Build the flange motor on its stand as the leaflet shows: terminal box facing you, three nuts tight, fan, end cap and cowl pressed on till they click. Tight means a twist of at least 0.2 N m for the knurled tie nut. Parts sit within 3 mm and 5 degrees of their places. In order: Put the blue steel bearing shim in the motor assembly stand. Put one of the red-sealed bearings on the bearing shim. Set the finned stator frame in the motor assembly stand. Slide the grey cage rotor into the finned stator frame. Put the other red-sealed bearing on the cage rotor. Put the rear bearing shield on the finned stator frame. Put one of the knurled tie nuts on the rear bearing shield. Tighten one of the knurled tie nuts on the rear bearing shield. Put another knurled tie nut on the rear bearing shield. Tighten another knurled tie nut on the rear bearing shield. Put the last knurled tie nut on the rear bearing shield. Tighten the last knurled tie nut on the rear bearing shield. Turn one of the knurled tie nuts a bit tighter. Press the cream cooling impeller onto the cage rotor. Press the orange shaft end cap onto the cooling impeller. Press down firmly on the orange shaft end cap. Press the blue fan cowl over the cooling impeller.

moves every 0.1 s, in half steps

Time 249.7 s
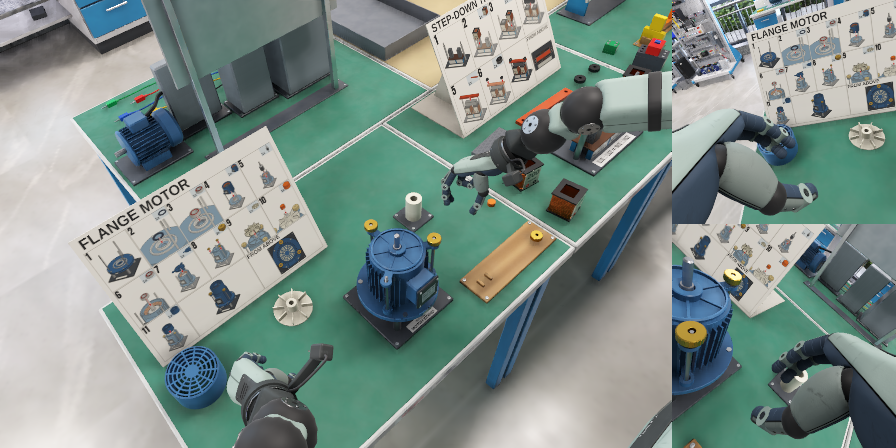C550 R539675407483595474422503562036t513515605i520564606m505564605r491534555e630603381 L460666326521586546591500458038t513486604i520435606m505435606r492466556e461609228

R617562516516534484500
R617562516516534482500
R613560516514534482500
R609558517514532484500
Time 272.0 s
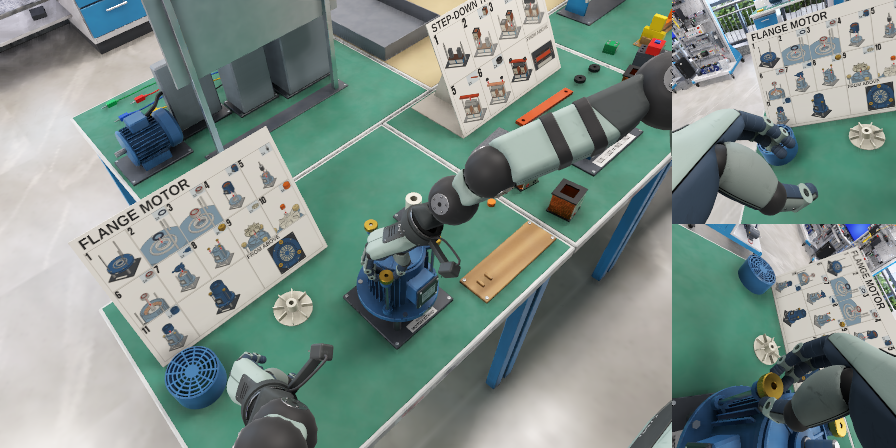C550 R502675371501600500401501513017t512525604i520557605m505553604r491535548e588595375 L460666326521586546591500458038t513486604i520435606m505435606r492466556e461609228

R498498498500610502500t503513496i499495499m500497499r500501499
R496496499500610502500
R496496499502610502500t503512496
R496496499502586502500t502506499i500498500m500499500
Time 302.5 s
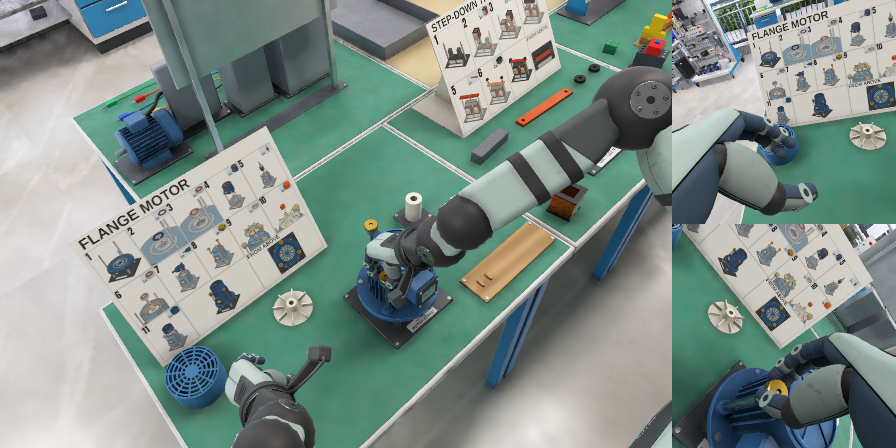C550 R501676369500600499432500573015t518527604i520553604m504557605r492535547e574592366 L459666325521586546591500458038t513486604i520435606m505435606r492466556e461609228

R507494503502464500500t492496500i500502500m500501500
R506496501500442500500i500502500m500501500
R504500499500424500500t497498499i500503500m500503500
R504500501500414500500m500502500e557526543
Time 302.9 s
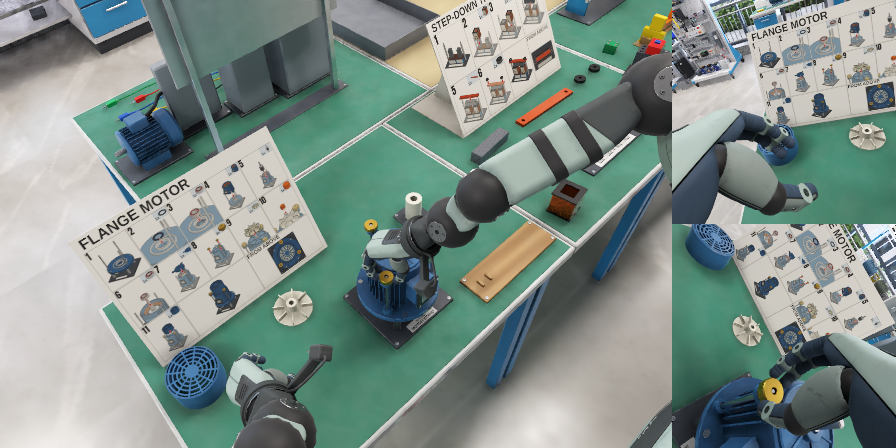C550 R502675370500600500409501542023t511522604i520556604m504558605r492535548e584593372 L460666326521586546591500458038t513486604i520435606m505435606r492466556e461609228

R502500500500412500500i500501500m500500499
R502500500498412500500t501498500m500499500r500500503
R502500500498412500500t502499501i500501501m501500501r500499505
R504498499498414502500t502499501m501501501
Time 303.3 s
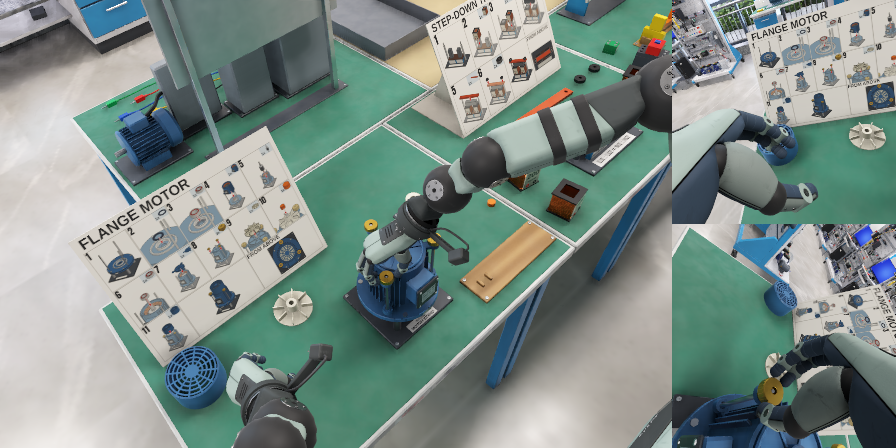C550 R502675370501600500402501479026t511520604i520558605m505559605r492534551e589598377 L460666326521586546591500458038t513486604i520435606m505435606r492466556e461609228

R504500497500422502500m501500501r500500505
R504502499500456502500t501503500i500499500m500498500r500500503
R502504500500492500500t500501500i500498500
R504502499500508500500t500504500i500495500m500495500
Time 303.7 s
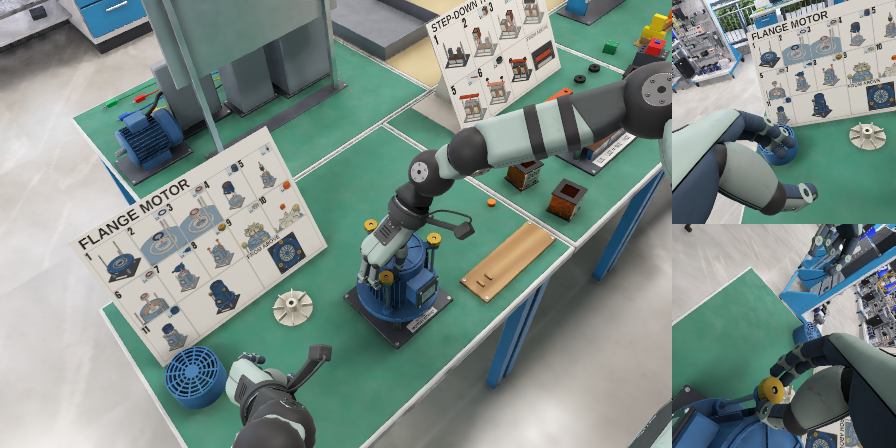C550 R502676370500600500415500448025t512521604i520558605m505558605r492534555e586599377 L459666326521586546591500458038t513486604i520435606m505435606r492466556e461609228

R504500497500510500500t500504500i500495500m500495500
R504498499500514500500i500495500m500495500
R502498500500520500500t501504499i499498499m500497499
R504500499500534500500t502515496i499493498m500493497r500500498e513504506
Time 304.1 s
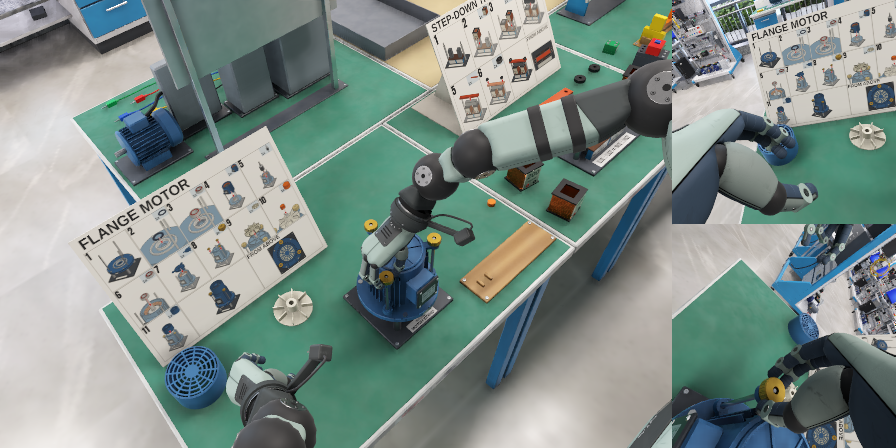C550 R502676370500600500410500457020t512522605i520554606m505555606r492534555e588599377 L459666325521586546591500458038t513486604i520435606m505435606r492466556e461609228

R504500499500550500500t503525491i498489496m499488494
R504498499500560500500t504527489i498487495m499487493r500500497
R502498500500562500500t506527489i498486495m499486493
R502498500500562500500t508526490r500500498
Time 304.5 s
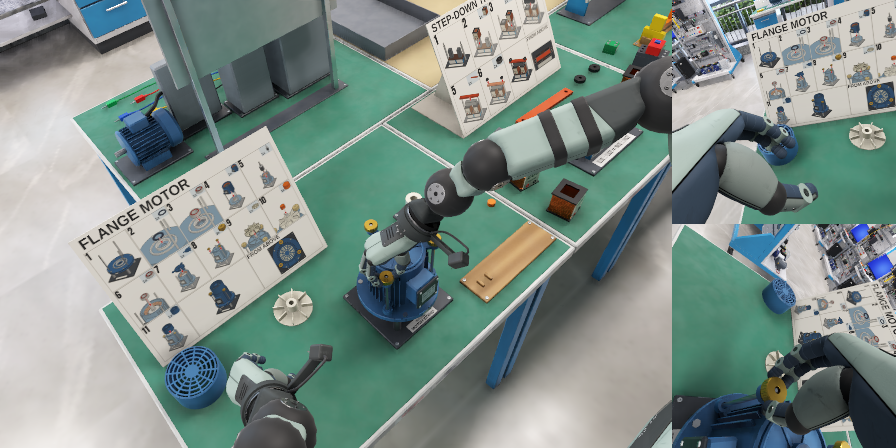C550 R502676370501600499400500495016t507525603i521552605m505554605r492534552e590598377 L460666325521586546591500458038t513486604i520435606m505435606r492466556e461609228

R502496500500562500500t511526490m500485494r500500498
R502496500500562500500t513526490r500500498
R502496502500558500500t515526489i496489496m499484493r500500498
R504498497500536500500
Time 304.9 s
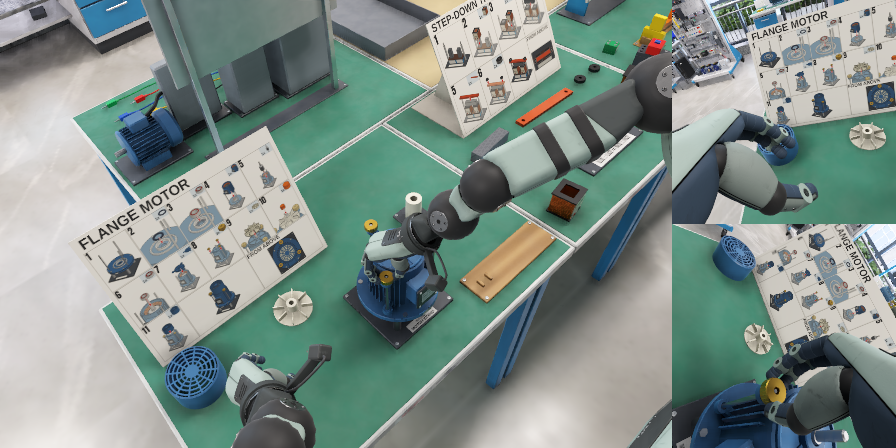C550 R502676370500600499407501538015t505525603i521551605m506554605r492534550e585594373 L459666326521586546591500458038t513486604i520435606m505435606r492466556e461609228

R504498497502514500500t516527489r500501498
R504498497500504500500i497486495m500486494
hold
Rt515526489i497484494m500490495r500501499
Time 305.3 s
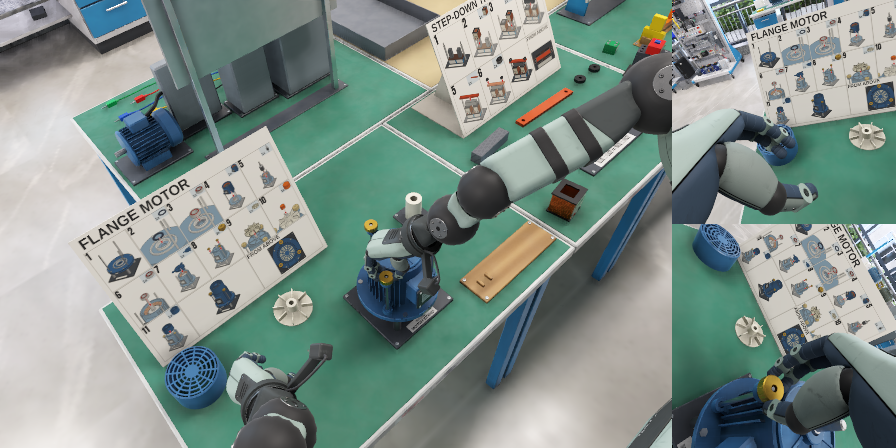C550 R502676371500600500410500544014t507526603i521553606m505551605r492535548e584594372 L460666326521586546591500458038t513486604i520435606m505435606r492466556e461609228

R502498498500500500500
hold
hold
Rt515527488i496483493r500501499
R501498496t512523491i496485494m500493497
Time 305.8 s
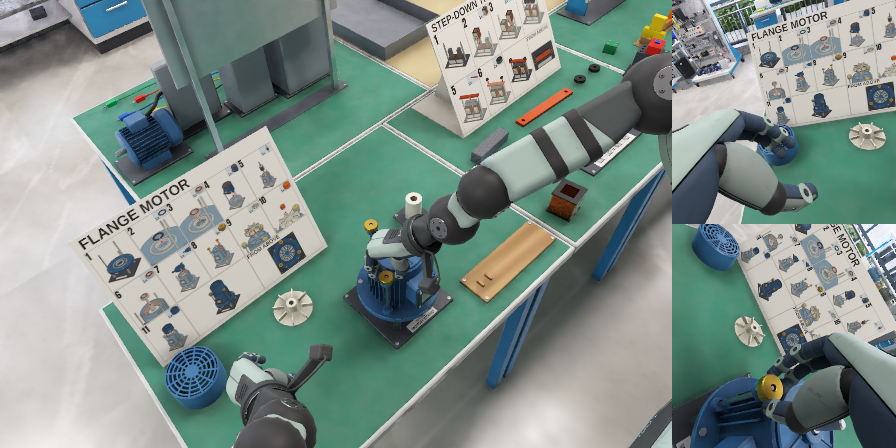C550 R502676371500600500410500545014t508525604i521553606m504550604r492536547e584594372 L460666326521586546591500458038t513486604i520435606m505435606r492466556e461609228

R501498494500494500500t506510498i498494498m500497499
R501496492500486500500t499500500i501500500m500501500r500499501
R501494492498476500500t500499500i501500500
R501494492498466500500i500501500m500501500
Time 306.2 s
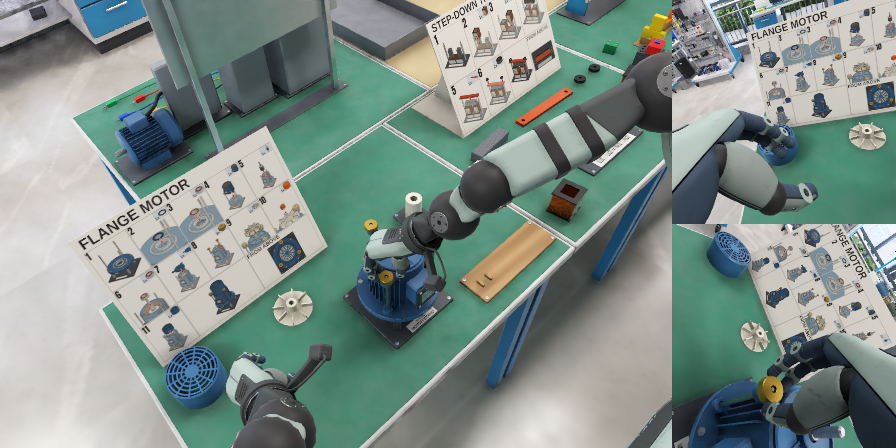C550 R502675370500600500406500533018t507523604i522555606m504553605r492535548e585594373 L459666326521586546591500458038t513486604i520435606m505435606r492466556e461609228

R501496494500448500500t501500500
R503496495500432500500t501499500i500502500m500501500
R504498497498424500500t502496500i500505500m500505500r500500501
R502500500498422500500t504496500i499505500m501506500r500499504
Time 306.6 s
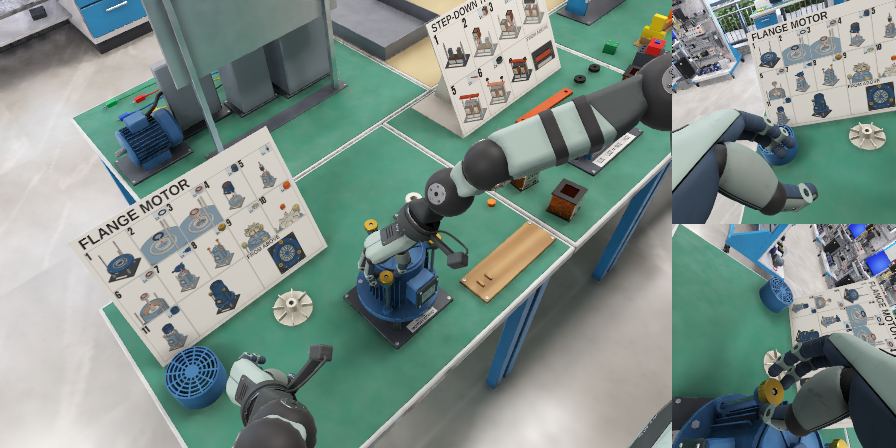C550 R502675370501600499401501485025t508520604i521558606m504557605r492535548e589596376 L460666325521586546591500458038t513486604i520435606m505435606r492466556e461609228

R502500500500422500500t505497500m501506499r500499505
R502498500500426502500t503500501i499500500m501501500r500499505e476520499
R504502499500454502500r500499504
R504504499500490500500i500498500m501500501r500500503
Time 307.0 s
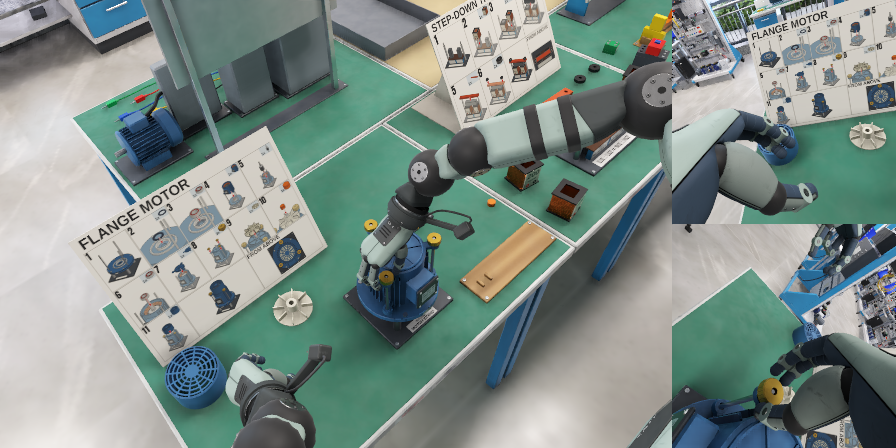C550 R502675370500600500416500446028t512519605i520559606m505559605r492534554e586599376 L459666326521586546591500458038t513486604i520435606m505435606r492466556e461609228

R504502497500508500500t501504500i500495500m500498501
R504500497500512500500t501507500i500494500m500495500
R504498499500512500500i500493500
R502498500500516500500t500500499i500493500m500494500
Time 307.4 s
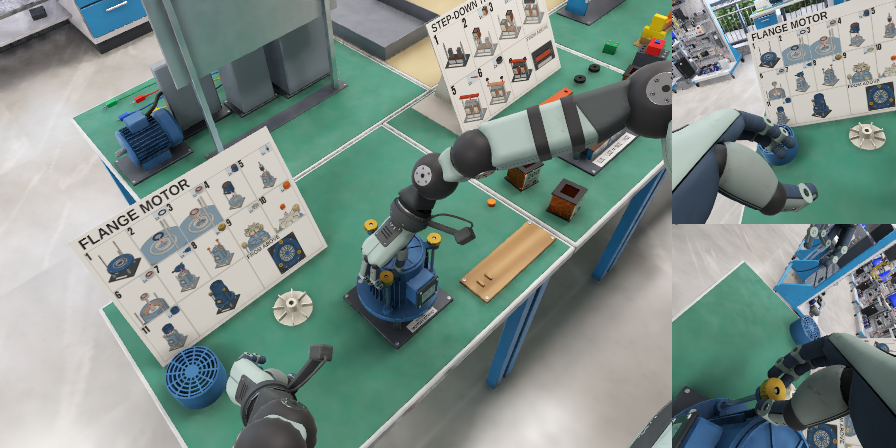C550 R502676370500600500411500454020t512522605i521554606m505556606r492534555e587599377 L460666326521586546591500458038t513486604i520435606m505435606r492466556e461609228

R502498500500532500500t500505499i499497499m500499500
R504500499500550500500t502516495i498493497m500494497r500500499
R504498499500558500500t504527490i498489495m500491495r500500497
R504498499500560500500t506531488i498486495m499487494e504494499
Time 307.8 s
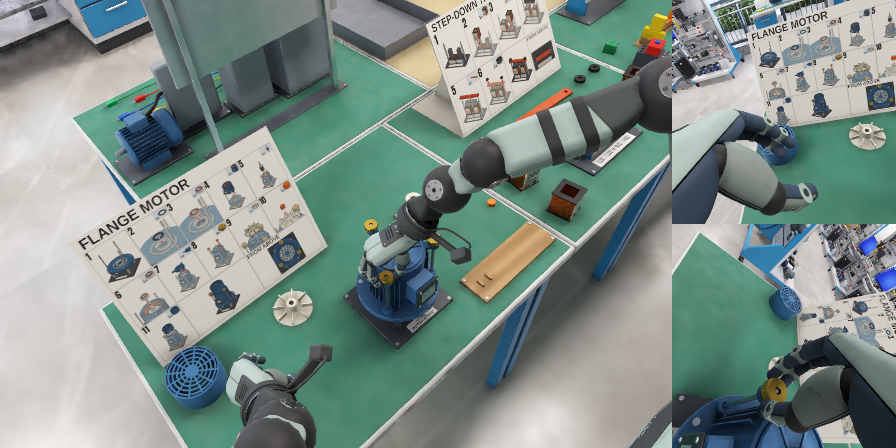C550 R502676369501600499401501487017t510524604i521552605m505556605r492534554e589597377 L460666325521586546591500458038t513486604i520435606m505435606r492466556e461609228

R502498500500562500500t507529488m499486494
R500498500500562500500t507528489r500500498
R500496502500562500500m500485493r500500498
R502496502502560500500t511527488r500500498
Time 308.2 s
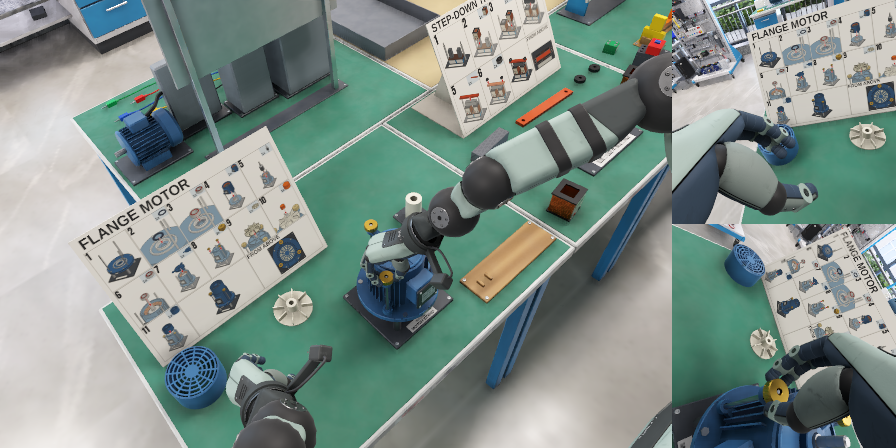C550 R502676369500600499405501531014t505525604i521549605m505556605r492534551e587595375 L459666325521586546591500458038t513486604i520435606m505435606r492466556e461609228

R503496504502542502500t514528489r500500498
hold
R505496505500506500500t517528489m499483493r500500498
hold
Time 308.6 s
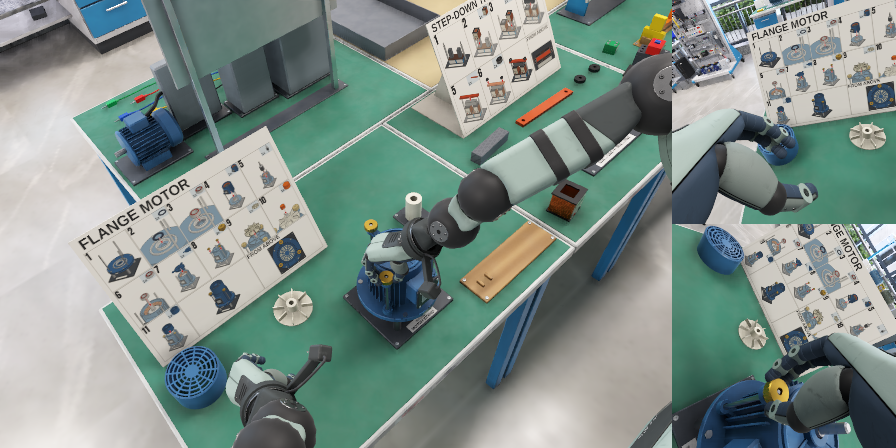C550 R502676369500600499410500544014t505526604i522549605m507556606r492534549e583593372 L459666325521586546591500458038t513486604i520435606m505435606r492466556e461609228

Rt518528487m498483492r500501498
R503496504500500500500t514525490i496491496m498485493
R503496506500494500500t501511497i498497499m499493498r500501500
R509496507500486498500t487490503i502503501m501501501r500499501
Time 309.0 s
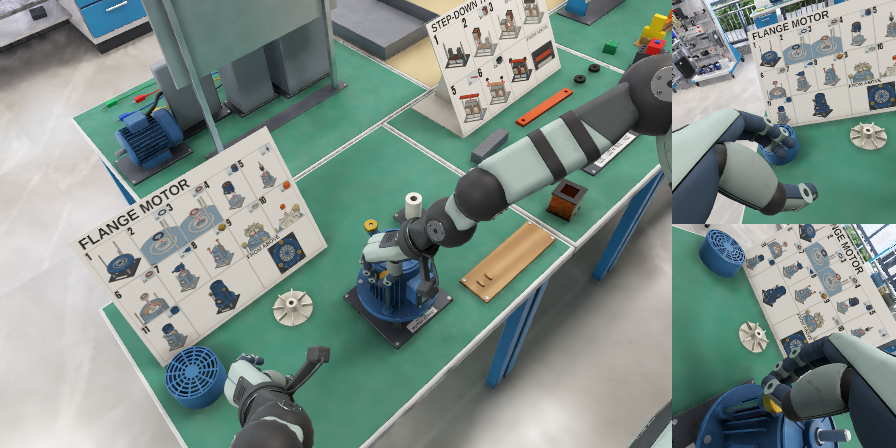C550 R500676369500600499409500541000t522539600i520547604m505553605r492535548e583593372 L459666325521586546591500458038t513486604i520435606m505435606r492466556e461609228

R513496506500480498500t487485505i502503501m501504501
R513498506502478500500t487485504i502503501m501504501
R513502508502484500500t487486503i501502500m501503500
Rt487487502i501503500m501504500
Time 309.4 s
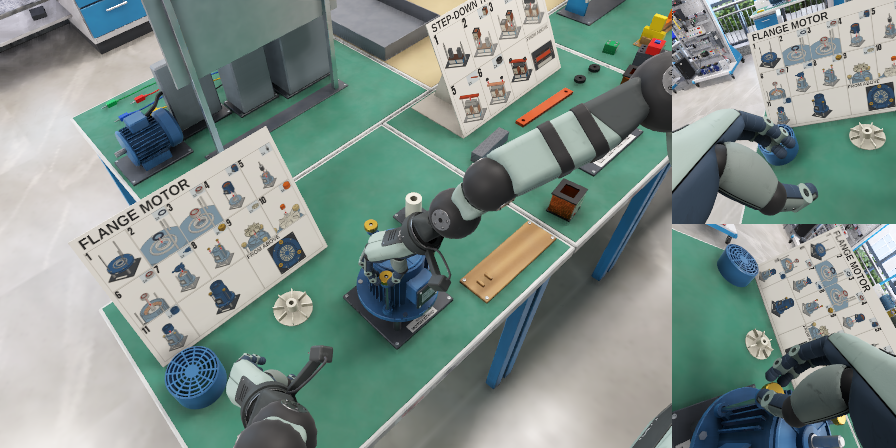C550 R502674369499600500404499530016t515526604i522551605m507558606r492534549e586594374 L460666325521586546591500458038t513486604i520435606m505435606r492466556e461609228

Rt487485500i500507500m500506500r500500502
Rt493488499i499510500m499506499r500500504
Rt501494500i498509500m499503500r500500505
Rt505501500i498505500m499500500r500500504
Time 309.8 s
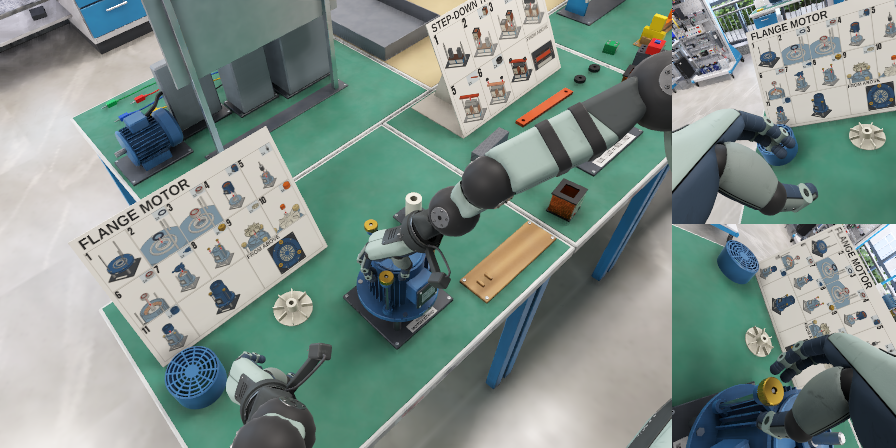C550 R502675370500600500404500529036t507514604i521561605m506564605r492534553e586594374 L459666326521586546591500458038t513486604i520435606m505435606r492466556e461609228

R505496495t506504501i499501500m499498500r500500503
R505496495i499499500m499497500
Rm500498500
R502498498
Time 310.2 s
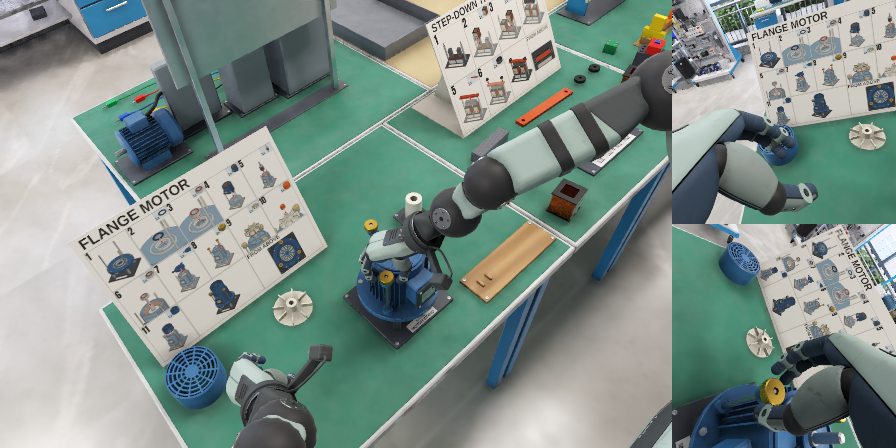C550 R502675369500600500404500529030t512518605i520561605m505561605r492534555e587594374 L460666326521586546591500458038t513486604i520435606m505435606r492466556e461609228

Rt501500500
hold
R504498499t501499500i500501500m500501500
R504492499
R508484501
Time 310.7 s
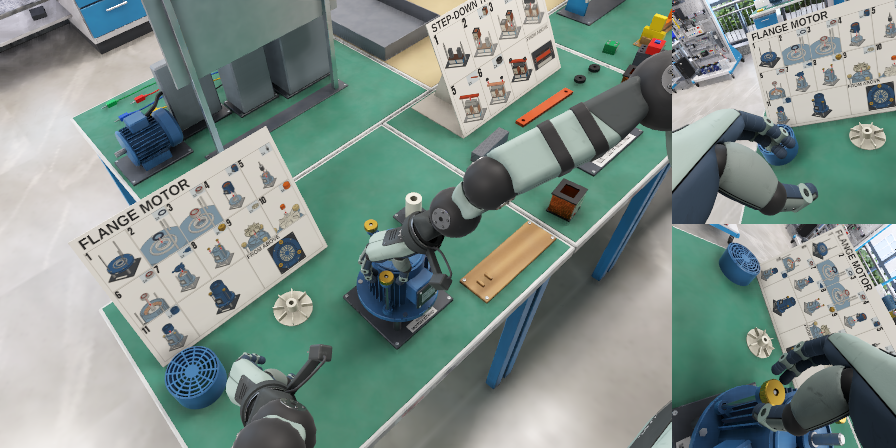C550 R502674369500600500404500529031t513517605i520562605m505561605r492534555e587593374 L460666325521586546591500458038t513486604i520435606m505435606r492466556e461609228

R519474505
R534470511e535490507
R552468523500506500500e552490511
R566472537500512498500e562490511
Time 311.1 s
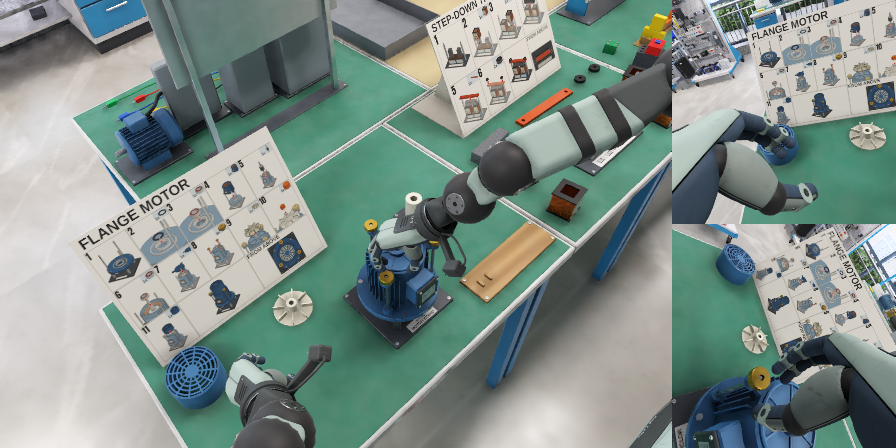C550 R508669372500600500405500530032t513517605i520562605m505562605r492534555e594591375 L459666325521586546591500458038t513486604i520435606m505435606r492466556e461609228

R572484552500522500500
R571500563500530500500t500501500i500499500m500498500
R555516561500532500500i500498500
R538526553500530498500
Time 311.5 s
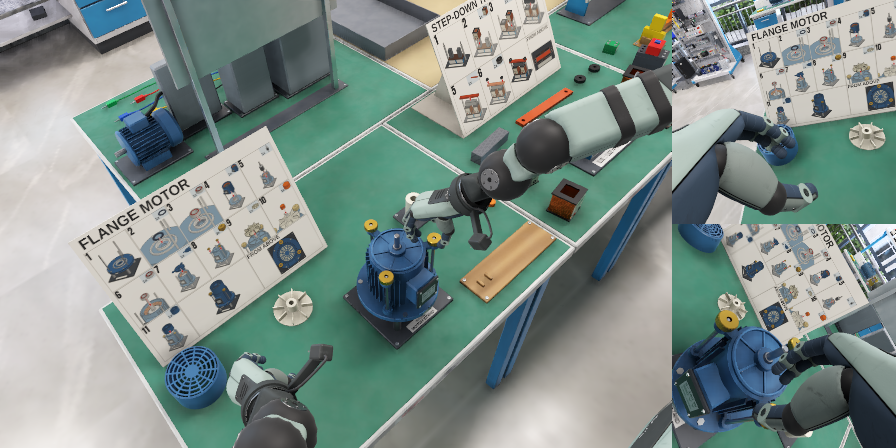C550 R522668384500600500412500548030t513518605i520561605m505560605r492534555e606590377 L460666326521586546591500458038t513486604i520435606m505435606r492466556e461609228

R521530535500522498500
R511526519500512500500
R505520505
R504514499
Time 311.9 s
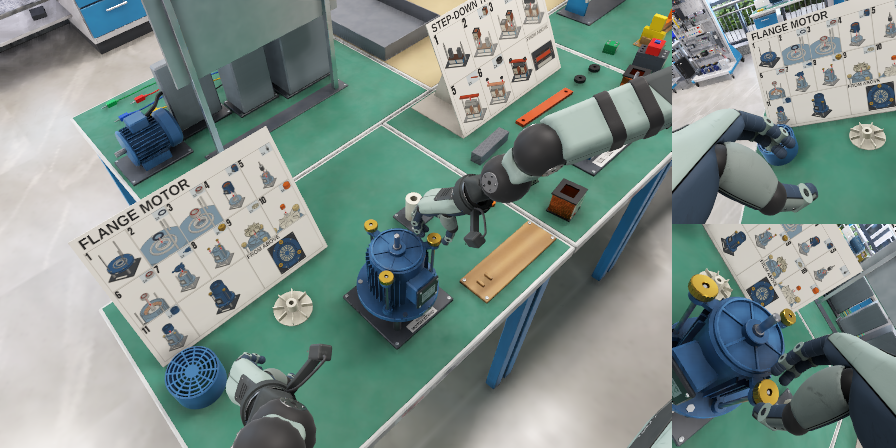C550 R524674389500600499418501557029t513518605i520560605m505560605r492534555e606593378 L459666326521586546591500458038t513486604i520435606m505435606r492466556e461609228

R504506497502500500500
hold
hold
hold
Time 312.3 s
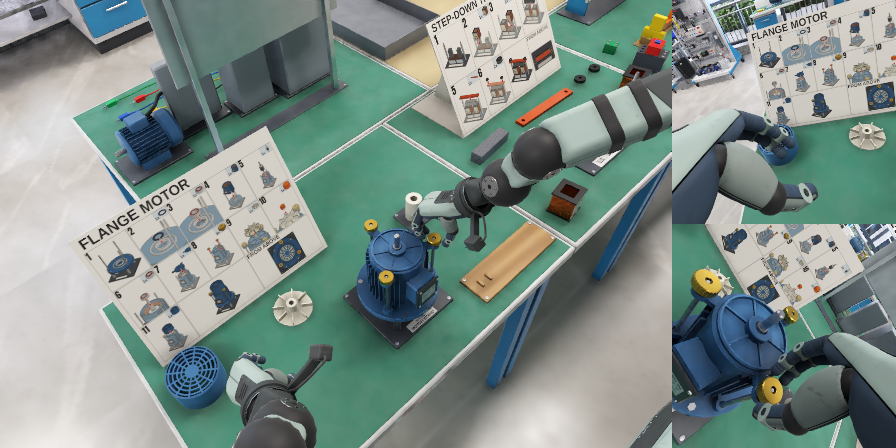C550 R524675389500600500418500557029t513518605i520560605m505560605r492534555e605593378 L460666326521586546591500458038t513486604i520435606m505435606r492466556e461609228

hold
R502498500
R503500504
hold
R502500502
hold
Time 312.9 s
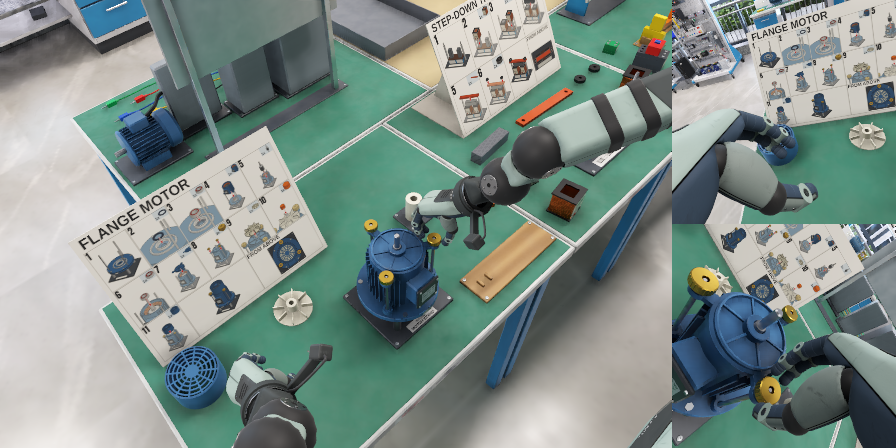C550 R524675390500600500418500557029t513518605i520560605m505560605r492534555e605593379 L460666326521586546591500458038t513486604i520435606m505435606r492466556e461609228

hold
R501502494500504500500t500501500i500499500m500499500
R501506492500506500500t500502500m500498500
R501504494500508500500t500506500i500495500m500494500
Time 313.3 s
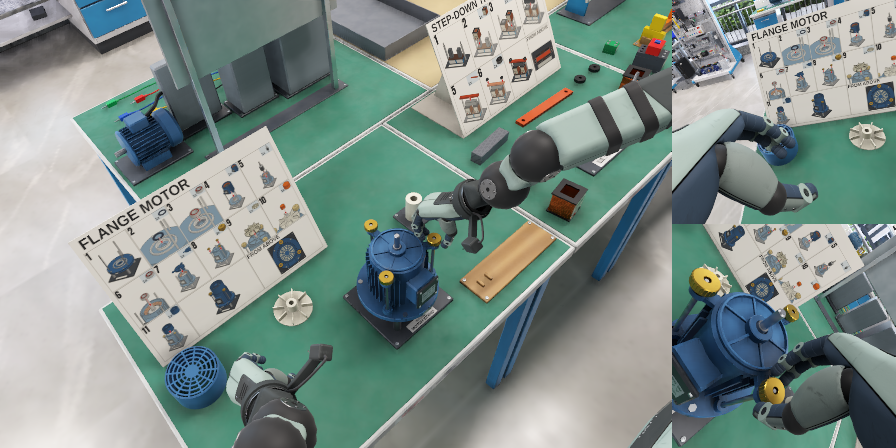C550 R524676389501600500420501560027t513519605i520558605m505559605r492534555e604593378 L460666326521586546591500458038t513486604i520435606m505435606r492466556e461609228

R502500498500508500500
R502498498500512500500t500506500i500496500m500494500
R502498498500518502500t500500499i500495500m500500499
R502500498500534500500i500495500m500500499
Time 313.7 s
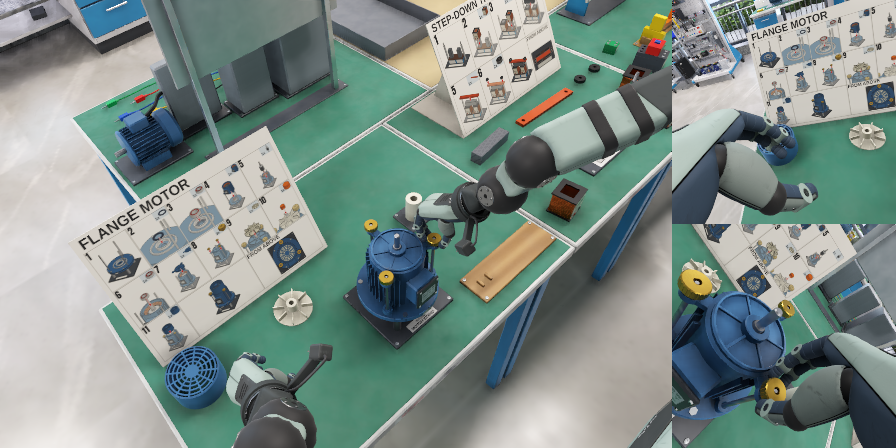C550 R524676389500600500427500569021t513522605i520554606m506556606r492534555e602592377 L460666326521586546591500458038t513486604i520435606m505435606r492466556e461609228

R502500498500550500500t501509498i500498499m500495498
R502500498500558500500t502519495i499494498m499489497r500500498e434494479
R504500497500560500500t502523493i498493497m499487495
R504498499500560500500i498492497m499486494r500500497
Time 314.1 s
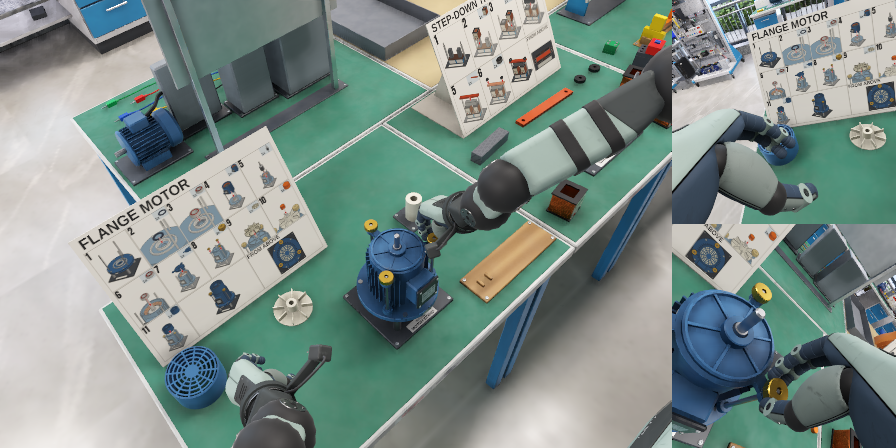C550 R524676388500600499461501592016t511525604i520552605m505557606r492534553e589591373 L459666325521586546591500458038t513486604i520435606m505435606r492466556e461609228

R504500501502560500500t505523491i498491496m499484493e426494460
R506500501502560498500t506525490i498490496m499482492r500500498e426486448
R508498501500562498500t507526489m499481492r500500498e427482438
R510498501500562500500m499480491r500500498e430486433
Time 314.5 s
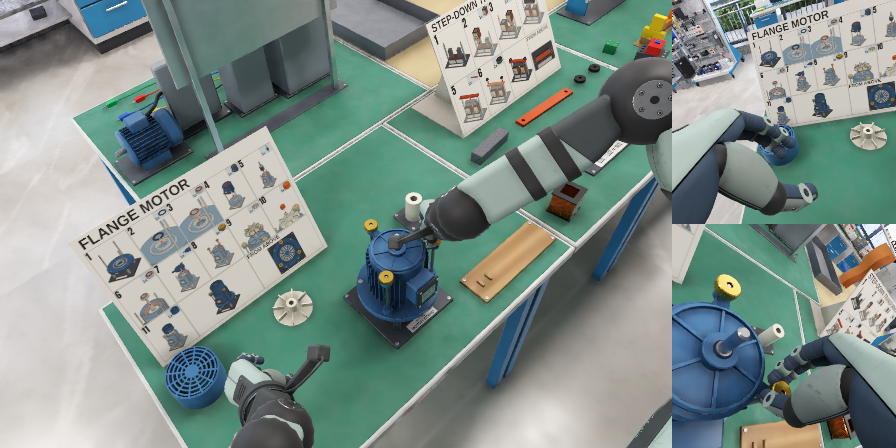C550 R522676389500600500504500600006t517533602i519548603m506557606r492534551e574588363 L459666326521586546591500458038t513486604i520435606m505435606r492466556e461609228

R514498500500558500500t500520491m499479490r500500498e439494438
R516496496500536498500t497514493i499494498m498483493r500500498e462500459
R517498492498514498500r500501498
Ri499492498
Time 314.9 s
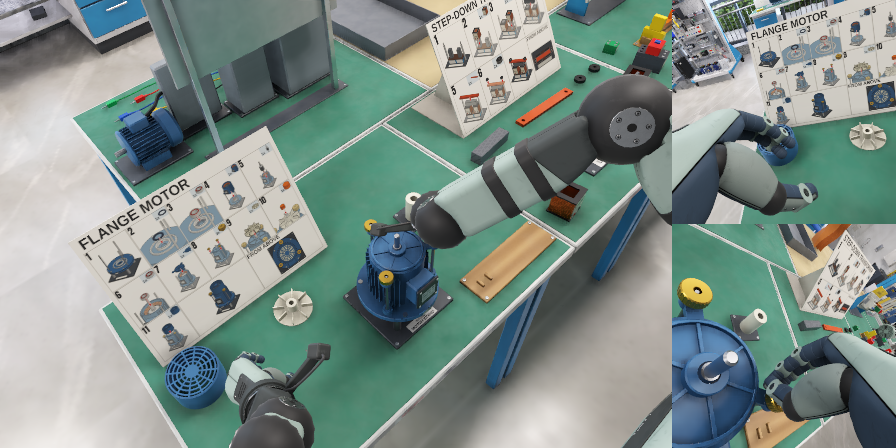C550 R523676390499600500525500597000t521540600i518548603m505555606r492534548e566587354 L459666326521586546591500458038t513486604i520435606m505435606r492466556e461609228

R515498490t496512494m498483493r500501499
Rt497512494
R515498490500492498500t495504498i500497498m500488495r500500501
R515496490498482498500t493489503i501506501m501498498r500499505
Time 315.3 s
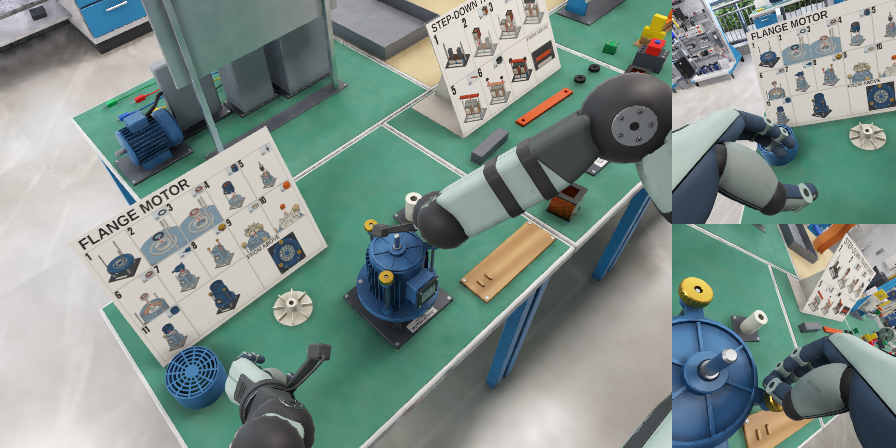C550 R523676390500600501522499598000t521541600i519549604m505555606r492535548e567586354 L459666326521586546591500458038t513486604i520435606m505435606r492466556e461609228

R513496490498478498500t492479505i501512501m501505499r500498506
R513494490498480498500t490475505m500506499r500499505
R511498492498486498500t488473505m500506500r500500504
Rt488478502m500504500
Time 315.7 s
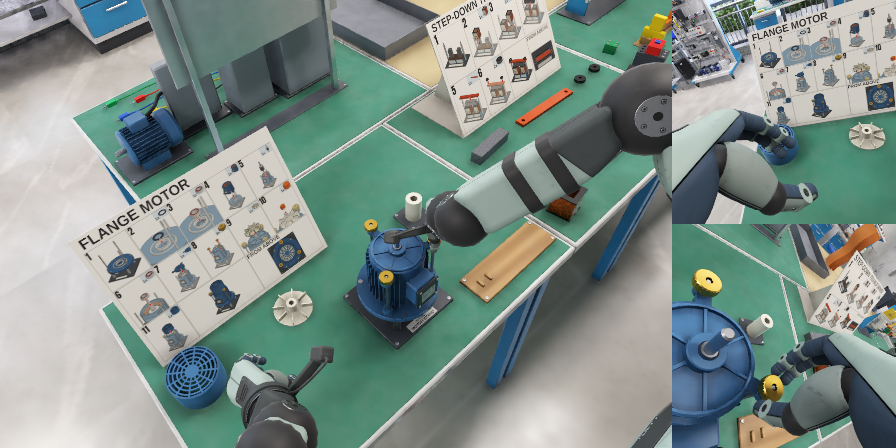C550 R525675388500600500510500599031t513517605i520560605m505561605r492534555e570584355 L460666325521586546591500458038t513486604i520435606m505435606r492466556e461609228

Rt497495500i500501500m500501500
Rt501503500
Rt503506500m500499500
Rm500499500
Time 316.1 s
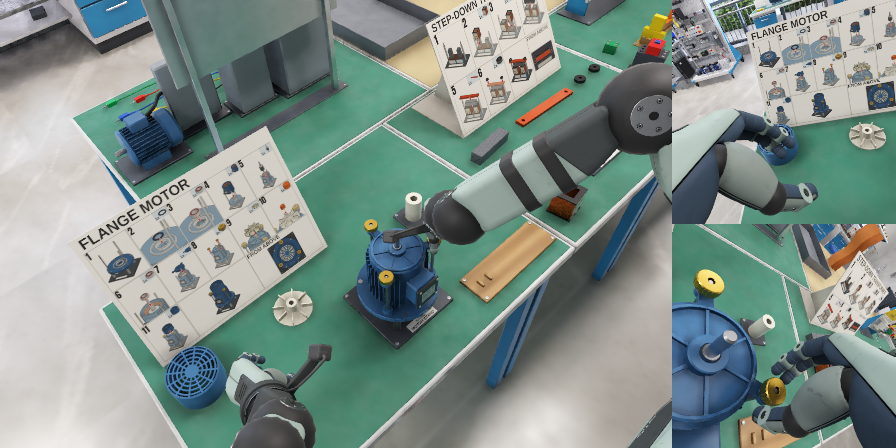C550 R524676389501600500510500599032t512516605i520561605m505561605r492534556e570584355 L459666326521586546591500458038t513486604i520435606m505435606r492466556e461609228

R504496497500490502500t501503500
R504498499500472502500t501507499i500498500m500497499r500500499
R504498501500446500500t500501500i500499500m500499500
R504498501500422500500
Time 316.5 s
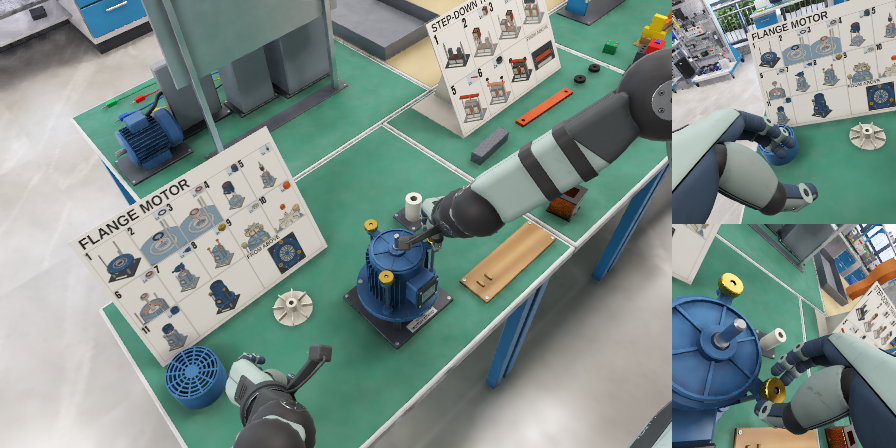C550 R524675389501600500482500598027t513520604i520559605m505560605r492534555e575582358 L459666325521586546591500458038t513486604i520435606m505435606r492466556e461609228

R504498501500408502500
R504498499500404502500r500500501
R504498499500414502500
R504498499500432502500
